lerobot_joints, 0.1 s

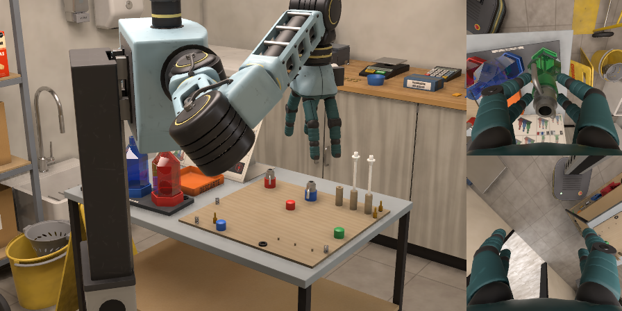R joints 108 104 -70 142 -62 115 134, 241 -339 485, 0 0 -100, 0 100 0, 112, tips 19 -66 131, 19 66 131, -19 66 131, -19 -66 131. L joints -51 42 86 54 54 -91 -140, -63 743 217, 0 0 -100, -56 83 -1, 36, tips 18 26 131, 19 -26 131, -19 -26 131, -19 27 131. Torso joints 858. Base. Camera -156 -1362 839, 23 92 -33, 97 -25 -1
{"right_j1.pos": 107.5, "right_j2.pos": 103.8, "right_j3.pos": -70.2, "right_j4.pos": 142.1, "right_j5.pos": -61.8, "right_j6.pos": 115.1, "right_j7.pos": 134.0, "right_grip.pos": 100, "right_thumb_x.pos": 18.6, "right_thumb_y.pos": -65.9, "right_thumb_z.pos": 131.1, "right_index_x.pos": 18.6, "right_index_y.pos": 65.7, "right_index_z.pos": 131.2, "right_middle_x.pos": -18.6, "right_middle_y.pos": 65.7, "right_middle_z.pos": 131.2, "right_ring_x.pos": -18.6, "right_ring_y.pos": -65.7, "right_ring_z.pos": 131.2, "left_j1.pos": -51.5, "left_j2.pos": 41.7, "left_j3.pos": 86.1, "left_j4.pos": 54.0, "left_j5.pos": 54.2, "left_j6.pos": -91.2, "left_j7.pos": -139.8, "left_grip.pos": 32, "left_thumb_x.pos": 18.4, "left_thumb_y.pos": 26.0, "left_thumb_z.pos": 130.6, "left_index_x.pos": 18.6, "left_index_y.pos": -26.2, "left_index_z.pos": 131.0, "left_middle_x.pos": -18.6, "left_middle_y.pos": -26.3, "left_middle_z.pos": 130.6, "left_ring_x.pos": -18.6, "left_ring_y.pos": 26.9, "left_ring_z.pos": 130.6, "t1.pos": 858.4, "forward.pos": 0.0, "left.pos": 0.0, "turn_left.pos": 0.0}

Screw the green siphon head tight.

{"right_j1.pos": 107.5, "right_j2.pos": 103.9, "right_j3.pos": -70.2, "right_j4.pos": 142.1, "right_j5.pos": -61.8, "right_j6.pos": 115.1, "right_j7.pos": 133.9, "right_grip.pos": 100, "right_thumb_x.pos": 18.6, "right_thumb_y.pos": -65.8, "right_thumb_z.pos": 131.2, "right_index_x.pos": 18.6, "right_index_y.pos": 65.7, "right_index_z.pos": 131.2, "right_middle_x.pos": -18.6, "right_middle_y.pos": 65.7, "right_middle_z.pos": 131.2, "right_ring_x.pos": -18.6, "right_ring_y.pos": -65.7, "right_ring_z.pos": 131.2, "left_j1.pos": -52.8, "left_j2.pos": 41.8, "left_j3.pos": 87.7, "left_j4.pos": 55.4, "left_j5.pos": 54.6, "left_j6.pos": -93.0, "left_j7.pos": -139.3, "left_grip.pos": 32, "left_thumb_x.pos": 18.4, "left_thumb_y.pos": 25.7, "left_thumb_z.pos": 130.6, "left_index_x.pos": 18.6, "left_index_y.pos": -26.4, "left_index_z.pos": 131.0, "left_middle_x.pos": -18.6, "left_middle_y.pos": -26.3, "left_middle_z.pos": 130.6, "left_ring_x.pos": -18.6, "left_ring_y.pos": 27.4, "left_ring_z.pos": 130.5, "t1.pos": 858.4, "forward.pos": 0.1, "left.pos": 0.2, "turn_left.pos": 0.0}
